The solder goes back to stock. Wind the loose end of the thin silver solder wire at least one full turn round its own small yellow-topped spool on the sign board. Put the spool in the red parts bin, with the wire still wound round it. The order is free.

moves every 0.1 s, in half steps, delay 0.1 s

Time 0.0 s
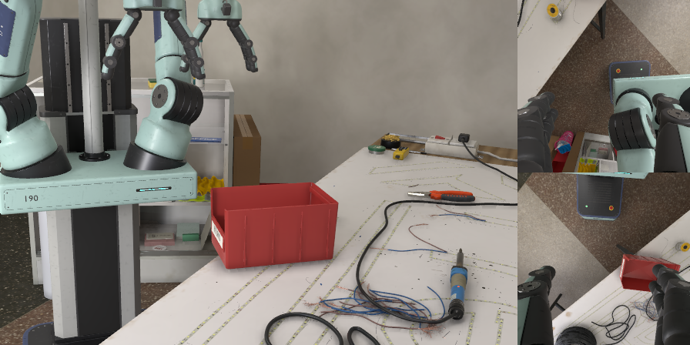C516 R448534558500600500594500534152t500408677i515590678m485590678e373485601 L475540653500600500406500466152t500592677i515409678m485409678e431482729

hold
L512504492500508500500t500496500i500504500m500504500
L529510478500522500500t500493500i500508500m500508500
L556518459500540500500t500490500i500510500m500510500
L578526444500556500500t500489500i500510500m500510500
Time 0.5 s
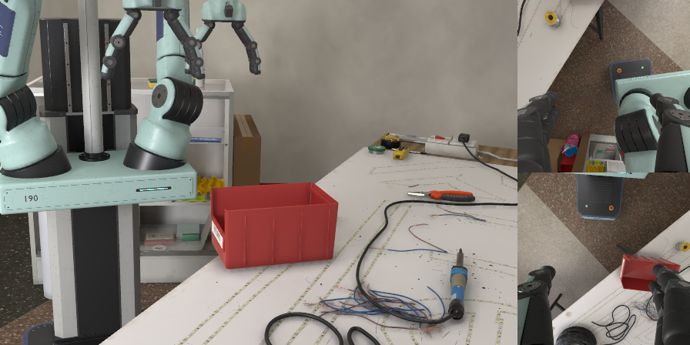C516 R448534558500600500594500534152t500408677i515590678m485590678e373485601 L479542650500600500403500476149t500587677i515416678m485416678e434481728

L590534434500570500500t500491500i500510500m500510500
L597540428500578500500t500493500i500511500m500511500
L599544427499584498500t500494500i500511500m500511500
L598546430497586499500t500494500i500511500m500511500
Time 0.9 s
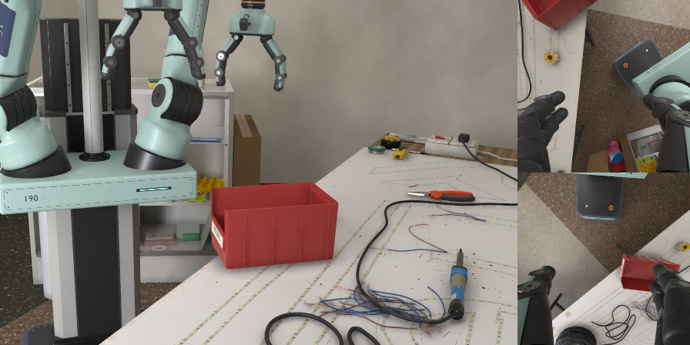C516 R448534558500600500594500534152t500408677i515590678m485590678e373485601 L498549636499600501404499528125t500575677i515428678m485428678e455476715

L593548434497586499500t500493500i500511500m500511500
L586548438497584499500t500493500i500511500m500511500
L579548441496584497500t500492500i500511500m500511500
L572550446496582497500t500492500i500511500m500511500
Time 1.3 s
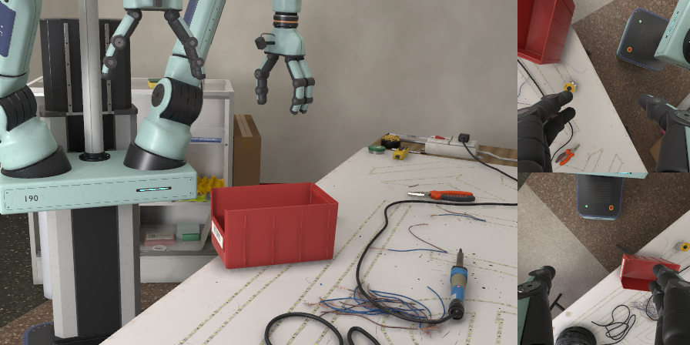C516 R448534558500600500594500534152t500408677i515590678m485590678e373485601 L517559622499600501439499579103t500567677i515442678m485442678e472475699

L568550453499580498500t500491500i500512500m500512500
L563552455499580498500t500491500i500511500m500511500
L560554459497582499500t500491500i500505500m500505500
L555556461497584499500t500491500i500504500m500504500
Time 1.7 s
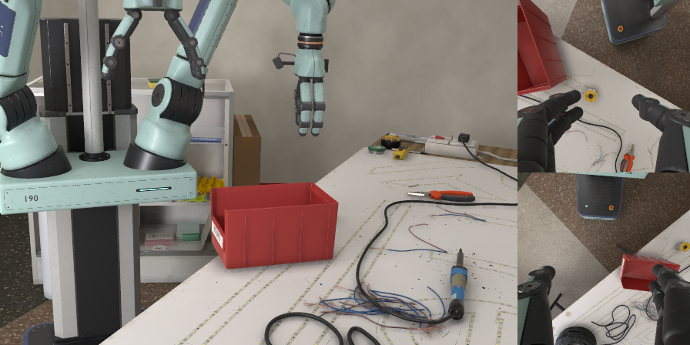C516 R448534558500600500594500534152t500408677i515590678m485590678e373485601 L531571612499600501494499600080t500557677i515455678m485455678e483477684

L550560466497584499500t500491500
L545562468497586499500t500500499
L541564470499586498500t500491499i500509499m500509499
L536566474499588498500t500498500i500501500m500501500
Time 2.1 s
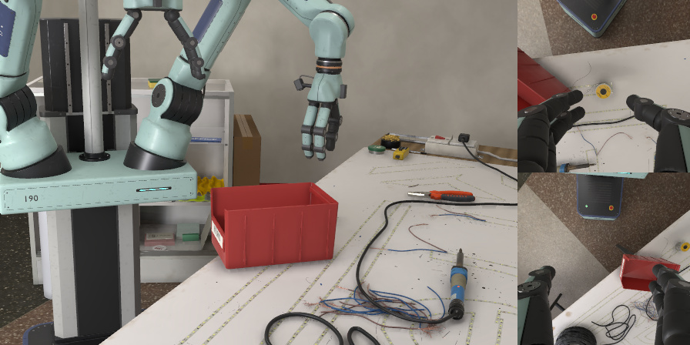C516 R448534558500600500594500534152t500408677i515590678m485590678e373485601 L543585604499600501560500580069t500549677i515458678m485458678e493483669

L530566479497584499500t500495500
L522556485497570499500
L511540490499552498500i500498500m500498500
L505520496499528498500
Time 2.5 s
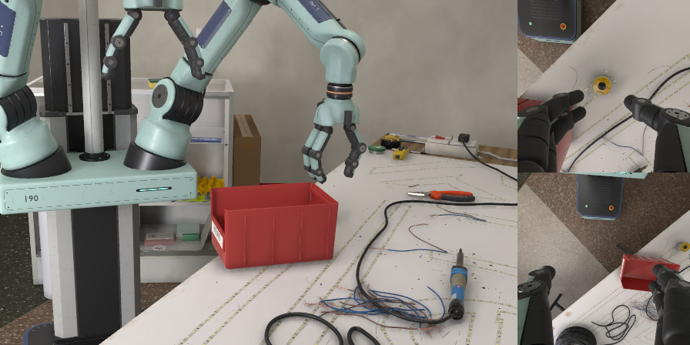C516 R448534558500600500594500534152t500408677i515590678m485590678e373485601 L547596600499600501590500543064t500545677i515458678m485458678e499488664

hold
hold
hold
hold
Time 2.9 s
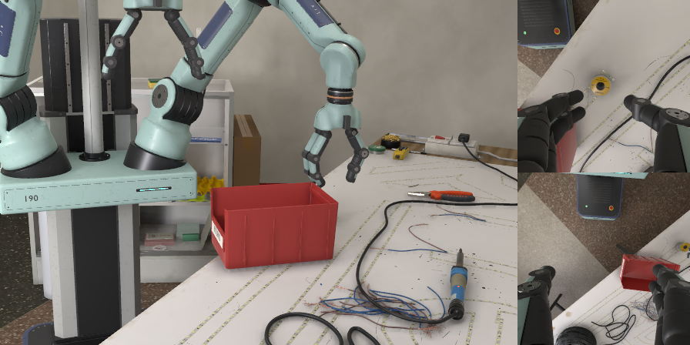C516 R448534558500600500594500534152t500408677i515590678m485590678e373485601 L548598600500600500593500536065t500545677i515458678m485458678e500488663

L495520504t500498500i500502500m500502500
L491540509500496500500t500499500i500501500m500501500
L489556510500492500500t500493499i500506499m500506499
L491560509500490500500t500499500i500502500m500502500
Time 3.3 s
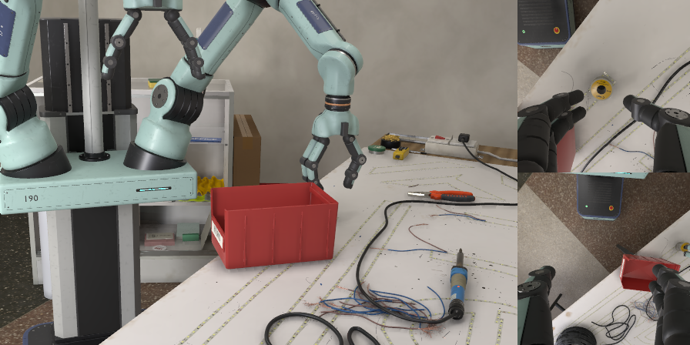C516 R448534558500600500594500534152t500408677i515590678m485590678e373485601 L547604601500600500593500538063t500544677i515459678m485459678e501489663

L494558507500492500500t500497500i500503500m500503500
L499550503t500500501i500500501m500500501
L501538502500498500500
L500526500
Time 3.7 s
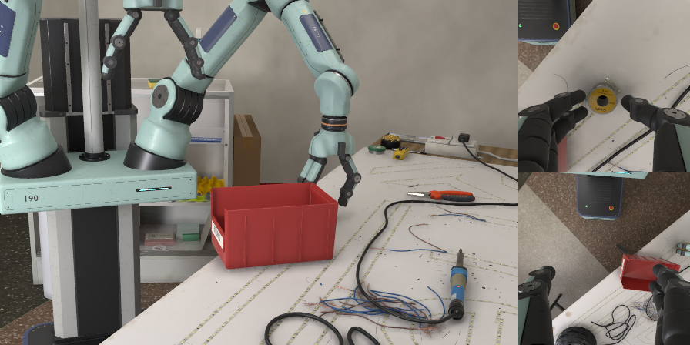C516 R448534558500600500594500534152t500408677i515590678m485590678e373485601 L546615602500600500591500542057t500540677i515461678m485461678e504492660

L498514501
Li500500499m500500499
hold
hold
Lt500496500i500504500m500504500
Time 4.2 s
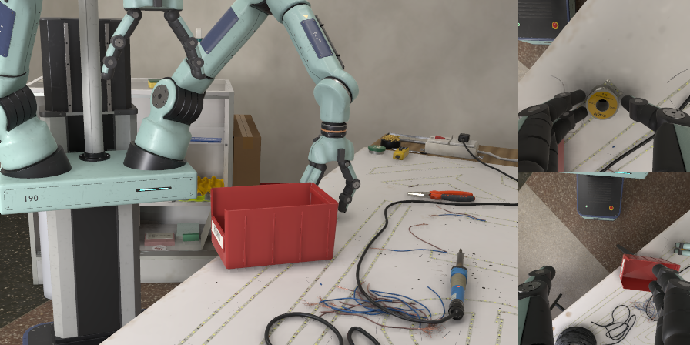C516 R448534558500600500594500534152t500408677i515590678m485590678e373485601 L546618602500600500591500542057t500540677i515461678m485461678e505493659

Lt500494499i500505500m500505500
hold
Lt500494500i500505500m500505500
Li500505500m500505500
Lt500496500
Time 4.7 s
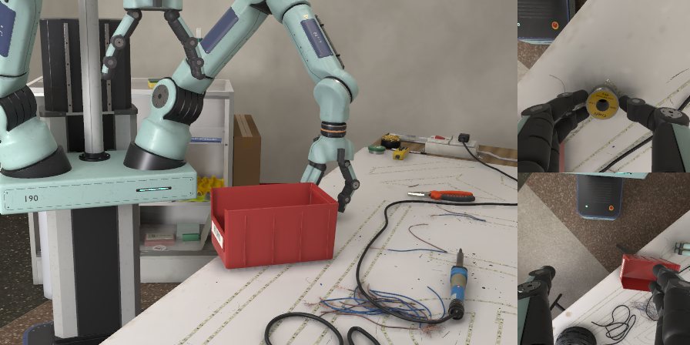C516 R448534558500600500594500534152t500408677i515590678m485590678e373485601 L546618602500600500591500542046t500535676i515466678m485466678e505493659

Lt500499500i500501500m500500501
Lt500495498i500503499m500503499
Lt500490497i500506498m500506498
Lt500488496i500509497m500509497
Li500507498
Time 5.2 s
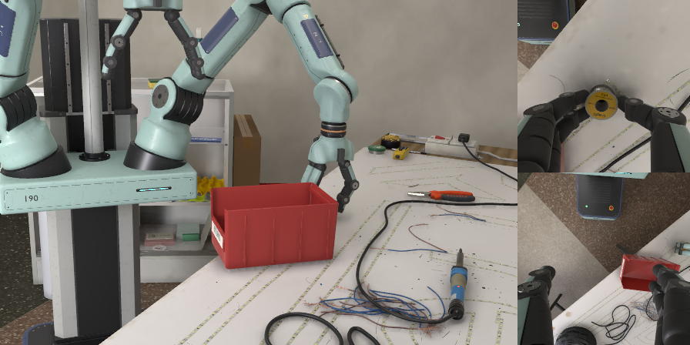C516 R448534558500600500594500534152t500408677i515590678m485590678e373485601 L546618602500600500591500542039t500531676i515469678m485469678e505493659

Lt500491498i500507499m500509498
Lm500508499
hold
Lt500491498i500507499
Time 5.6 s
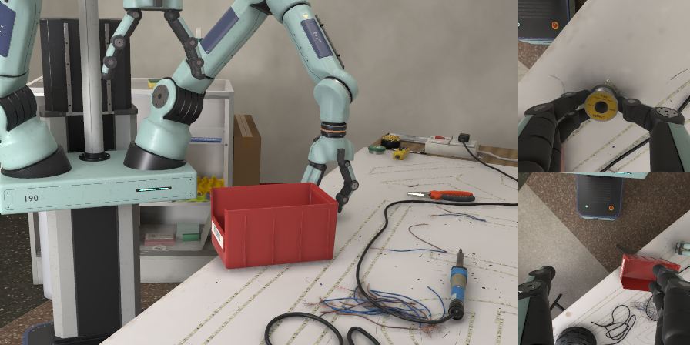C516 R448534558500600500594500534152t500408677i515590678m485590678e373485601 L546618602500600500591500542034t500527675i515472677m485471677e505493659

Rt500503500i500497500m500497500 L501486502i500508498m500508498
Rt500507500i500493500m500493500 L501462506
R499514503498492496500t500510500i500490500m500490500 L499438512
R496538506497480488500t500510500i500490500m500490500e448484493 L499422516
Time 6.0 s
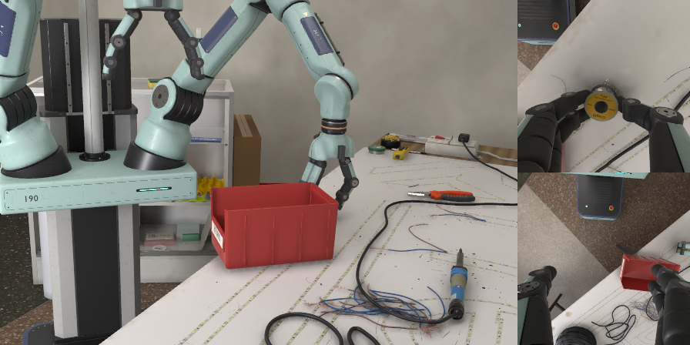C516 R448534558500600500594500534152t500412677i515587679m485587679e373485601 L546615603500600500591500542033t500527676i515472677m485471678e504492660

R495556509496472482500t500509500i500490500m500490500e428482487 L499416516
R499564512494466478500t500508500i500490500m500490500e420484484 L497416512500500500500
R504568514491460476500t500506499i500490499m500490499e424486489 L496420511
R507570514488458475500t500506499i500490499m500490499e429488494 L494422511
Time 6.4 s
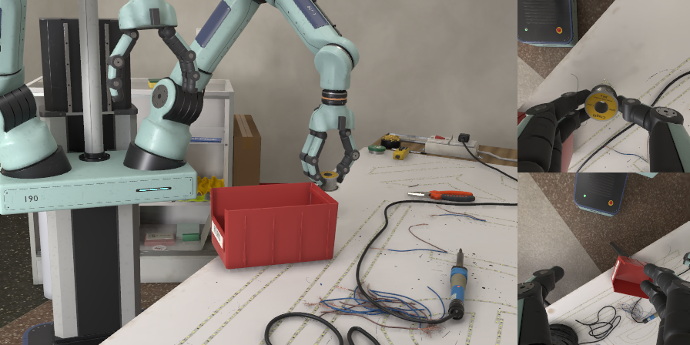C516 R448544560511599498585492551127t500424677i515574679m485574679e361482599 L545598606500600500591500542033t500527676i515472677m485471678e497486668

R507568514485458474500t500506500i500489500m500489500 L493424510500486500500
R509562514484458475500t500507500i500489500m500489500 L494430505500458500500
R510554511485460476500t500508500i500488500m500488500 L492438502501432502500
R511548510484464479500t500509500i500488500m500488500 L491446500501420502500
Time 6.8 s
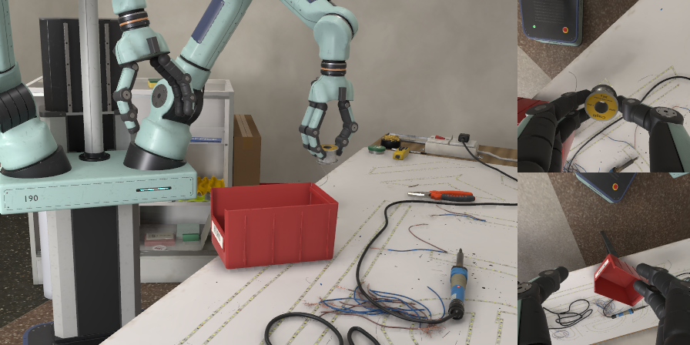C516 R451559563529595494563485576107t500431677i515561678m485561678e348480598 L544582608501600500584500554033t500527676i515472677m485471678e492482673

R512544507482466480500t500509500i500489500m500489500 L490452498500416500500
R512540507480466481500t500509500i500489500m500489500 L489454496500416500500
R514536507480468481500t500509500i500488500m500488500 L489454494500414500500
R517532508477468480500t500509500i500488500m500488500 L489458490501414502500
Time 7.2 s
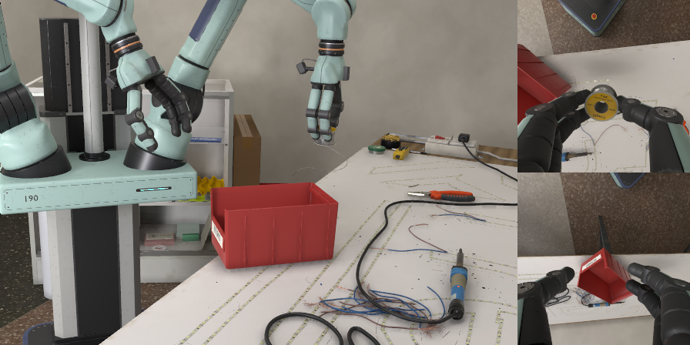C516 R454568565544589492539489591083t500442677i515547678m485547678e342480597 L542571607500600499538500592033t500527676i515472677m485471678e489480676

R517528508475468481500t500509500i500488500m500488500 L488462488501414502500
R519526509475470481500t500510500i500488500m500488500 L486464484500416500500
R519524507474472481500t500511500i500489500m500489500 L483464483500416500500
R519522507472472482500t500511500i500495500m500495500 L483466482500414500500
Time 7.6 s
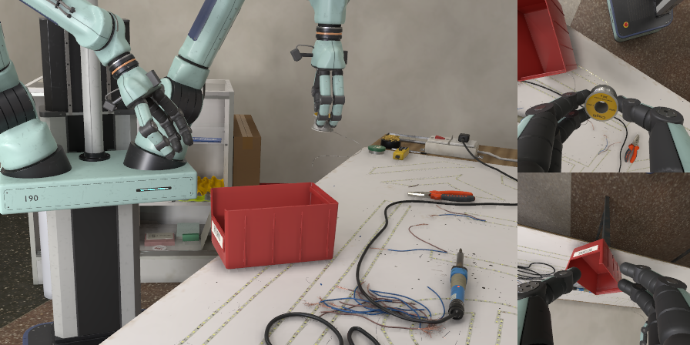C516 R458574566558581489517502599058t500453677i515533678m485533678e339481595 L539562605500600500477500597033t500527676i515472677m485471678e487479676

R521518508473472484500t500512500i500496500m500496500 L484470479500416500500
R521514508473474484500t500512500 L482474475500418500500
R521512508473476484500t500502500 L481476474501420502500
R520508510473478484500t500509497i500491498m500491498 L482478475500426500500
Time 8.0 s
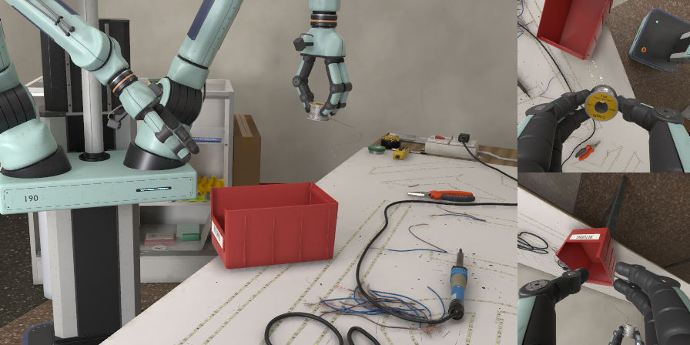C516 R463578568570570487498521598037t500467677i515527678m485527678e341481594 L536556600500600500425500566033t500527676i515472677m485471678e486479674

R519506509474480486500t500502500i500499500m500499500 L482480475500430500500
R519504509472480487500t500502500i500499500m500499500 L480482472500428500500
R523502507469480486500t500497501i500503501m500503501 L480482467500422500500
R524500509468482484500t500502501 L478484462500420500500
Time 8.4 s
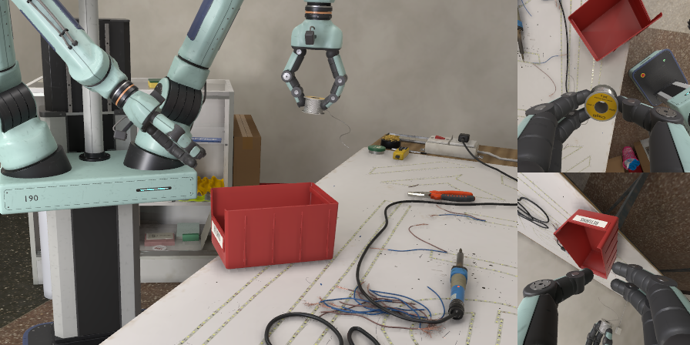C516 R467579570579560486486541590029t500471676i515523678m485523678e349479601 L532552595500600500401500517033t500527676i515472677m485471678e486479671

R523498507468484484500t500505499i500498499m500498499 L478484462498422501500
R524496509466484485500t500511497i500493498m500493498 L475486461498422501500
R524494509466484485500t500501500i500501500m500501500 L475488456500422500500
R525494510467486487500 L474488453500422500500
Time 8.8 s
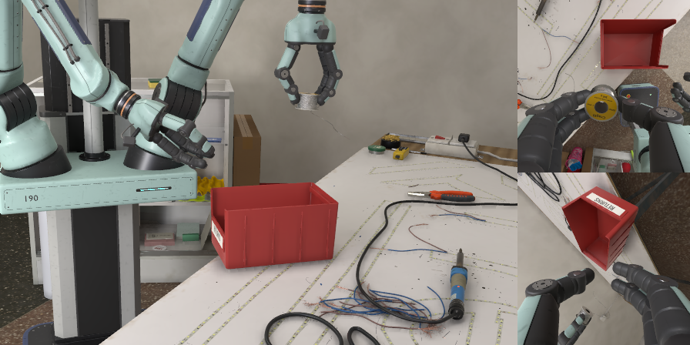C516 R473579571587547484480563576024t500475675i515522677m485522677e359479605 L527548587500600500408500460033t500527676i515472677m485471678e486480666

R525492510467486487500 L473490451500424500500
R525488510466486485500 L472490449500424500500
R525488510466488485500 L470492446500420500500e499512456
R527486511466490483500 L469494439499418498500
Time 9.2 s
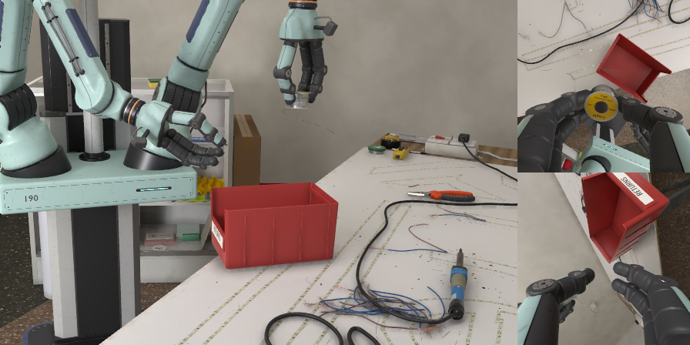C516 R478576574593534484481581556028t500474676i515525678m485525678e367481606 L521546576500600500444500417033t500527676i515472677m485471678e485481657

R528484513464490484500 L469494437499418498500
R526484514464490484500 L468494436500420500500
R523482511466492485500 L468496436500424500500
R523482511469494486500 L469498437500430500500
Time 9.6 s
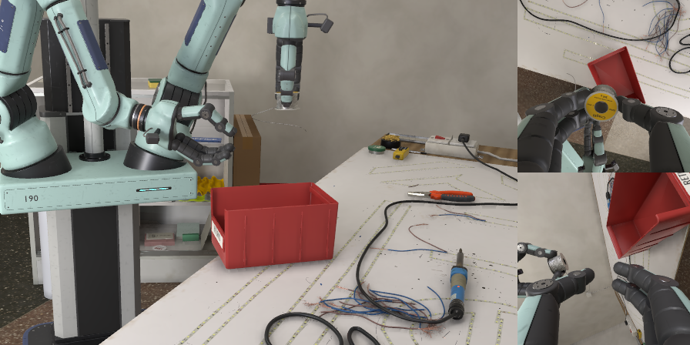C516 R484573576597519484487594531029t500474676i515525678m485525678e375484606 L515545563500600500501500400033t500527676i515472677m485471678e483485646

R523482511472496487500 L471498443498438501500
R520484510475496490500 L474498450498446501500
R515488508481498491500 L480498457499454498500
R511490506485498492500 L482500462499462498500
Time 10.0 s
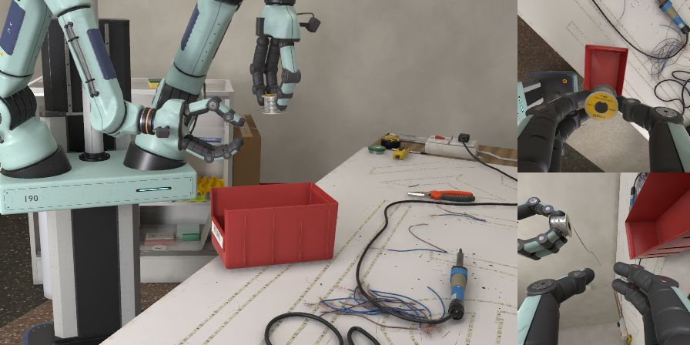C516 R489568579599506486495600508029t500474676i515525678m485525678e382487607 L508545550500600500550500413033t500527676i515472677m485471678e479490631

R510492507488498493500 L485500472500472500500
R507494506491500495500 L491500480500482500500
R504496503495500498500 L497498488500490500500
L496498497
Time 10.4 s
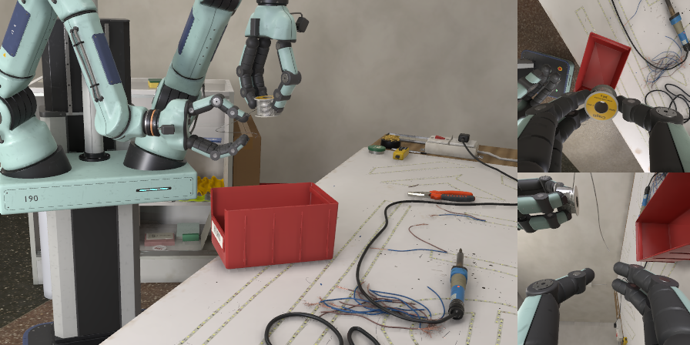C516 R491567580599501486500600501029t500474676i515525678m485525678e384488607 L506545544500600500564500423033t500527676i515472677m485471678e477492627

hold
hold
hold
R500498500
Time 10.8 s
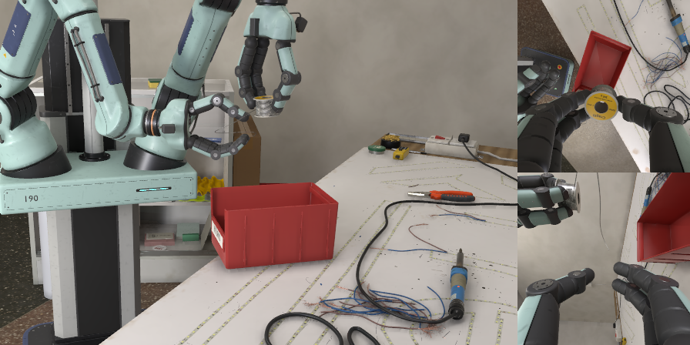C516 R491567580599500486500600500029t500474676i515525678m485525678e384488607 L505545544500600500566500425033t500527676i515472677m485471678e477492626

hold
hold
hold
hold
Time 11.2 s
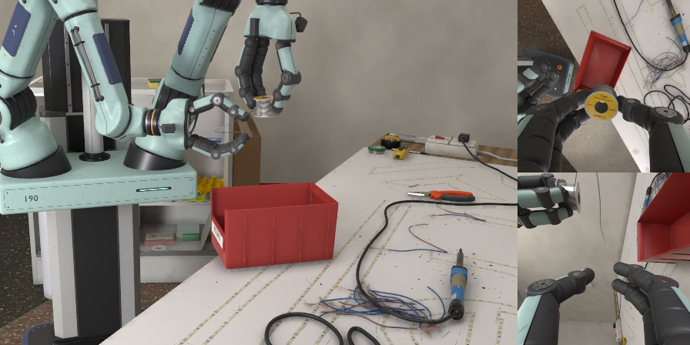C516 R491567580599500486500600500029t500474676i515525678m485525678e384488607 L505545544500600500565500424033t500527676i515472677m485471678e477492626

hold
hold
hold
hold
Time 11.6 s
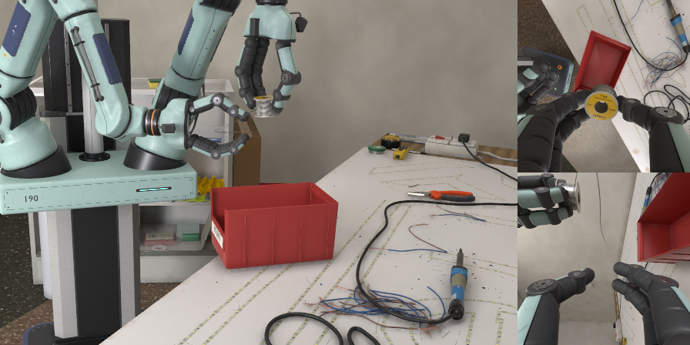C516 R491567580599500486500600500029t500474676i515525678m485525678e384488607 L505545544500600500565500424033t500527676i515472677m485471678e477492626

hold
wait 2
R505502482t500501500i500499500m500499500
R513502465500498500500t500505500i500496500m500496500
R521502450
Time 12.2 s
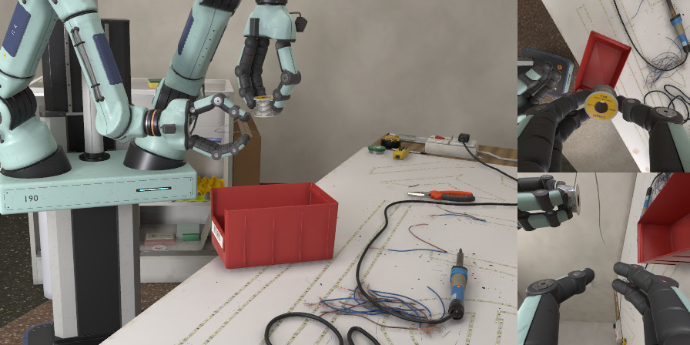C516 R493567576599500487500600500026t500475676i515524678m485524678e385489605 L505545544500600500565500424033t500527676i515472677m485471678e477492626

R526502448500496500500t500505500i500496500m500496500
R525502460500496500500t500501500i500500501m500500501
R521500475500496500500t500506498i500496499m500496499
R514500491t500501500i500499500m500499500
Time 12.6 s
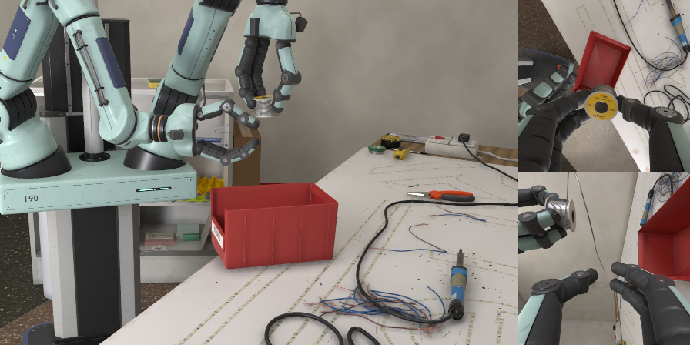C516 R498567568599500490500600500019t500480676i515521678m485521678e388493601 L505545544500600500565500424033t500527676i515472677m485471678e477492626

R505498497t500501499i500498499m500498499
Rt500506498i500494498m500494498
Rt500499500i500501500m500501500
Rt500503499i500497499m500497499
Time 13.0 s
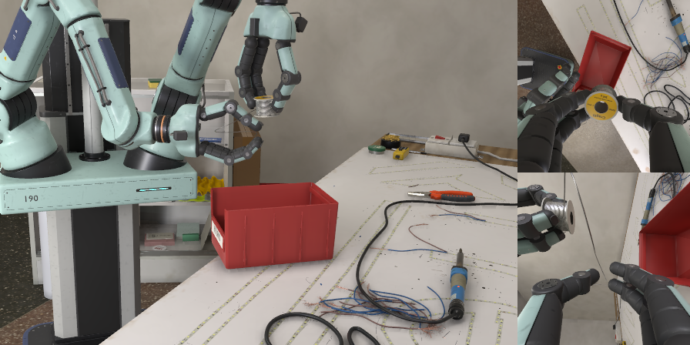C516 R499567568599500490500600500010t500484675i515517677m485517677e388493601 L505545544500600500565500424033t500527676i515472677m485471678e477492626

Rt500498502i500501501m500501501
Rt500501502i500498501m500498501
Rt500501501i500498501m500498501
Rt500504501i500497501m500497501
Rt500505500i500496500m500496500
Ri500495500m500495500
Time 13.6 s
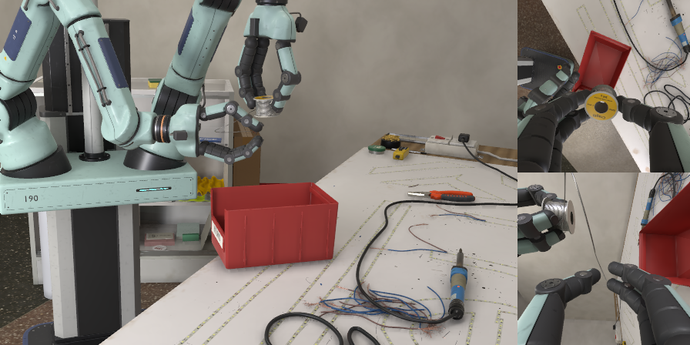C516 R499567568599500490500600500008t500485677i515515678m485515678e388493601 L505545544500600500565500424033t500527676i515472677m485471678e477492626

Rt500505500i500495500m500495500
Rt500505500i500495500m500495500
Ri500495500m500495500
Rt500505498i500496499m500496499
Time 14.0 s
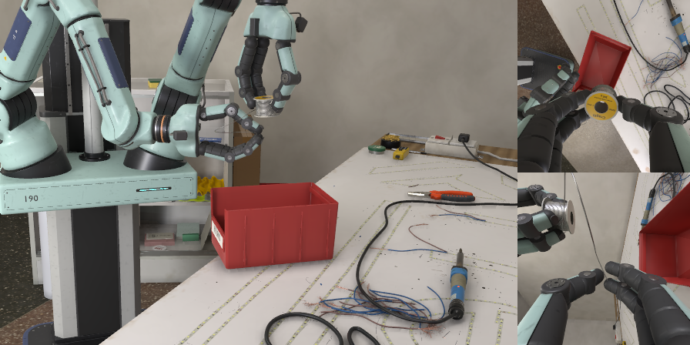C516 R499567568599500490500600500000t500490677i515511678m485511678e388493601 L505545544500600500565500424033t500527676i515472677m485471678e477492626

Rt500512494i500491496m500491496
Rt500519490i500485493m500485493
Rt500519490i500485493m500485493
Rt500516491
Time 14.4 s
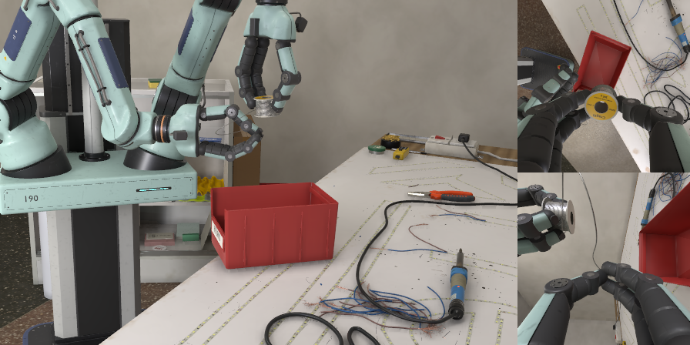C516 R499567568599500490500600500000t500497674i515504676m485506677e388493601 L505545544500600500565500424033t500527676i515472677m485471678e477492626

hold
hold
R475500494491494500500 L491502495491500500500
R450500488485488500500 L482504491483500501500
R441502483483486501500 L477504489483500501500e486472535
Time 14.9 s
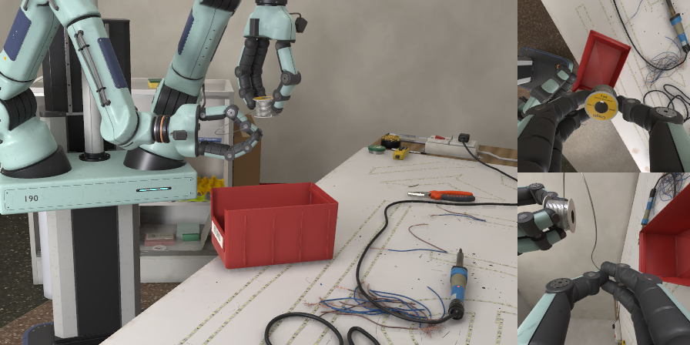C516 R496567567600500492500600496000t500497674i515504676m485506677e385492599 L505545543500600496565497424033t500527676i515472677m485471678e477490630

R449502484484486503500 L480502490485500500500e464472523
R455504484486488504500 L484502490485500500500e457474520
R455500484486488502500 L486500493485500500500e460476519
R453500484486488502500 L486502493485500500500e465478519
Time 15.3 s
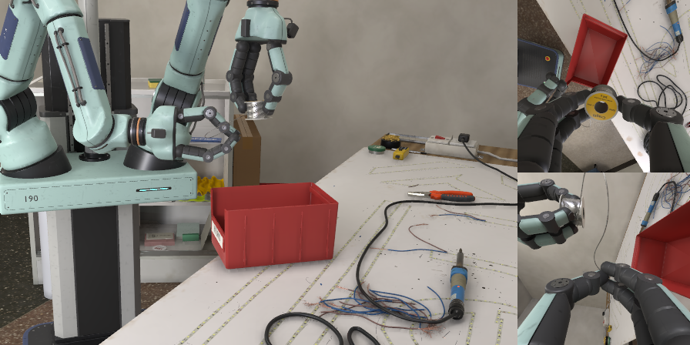C516 R486568564600501501499599486000t500497674i515504676m485506677e381492596 L501546541499599486565490425033t500527676i515472677m485471678e472486634

R440502475482486504500 L482504489481500502500e460476523
R420502460478482506500 L475506485477500502500e452474529
R404498450475478507500 L470504483472500502500e450474534
R393496435471476509500 L465506481470500501500e455474541
